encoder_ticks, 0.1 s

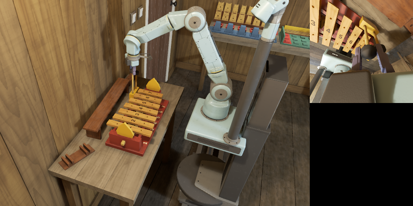R joints -8 24 4 98 -21 68 -54, 543 93 252, 0 0 -100, 74 -67 0, 30. Torso joints 516. Base. Camera 48 1176 979, 25 -74 -62, -93 -35 5
1956,2317,2091,3168,1814,2824,1435,30,516,0,0,2048

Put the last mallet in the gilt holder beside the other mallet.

1956,2326,2091,3182,1822,2795,1446,22,516,0,0,2048
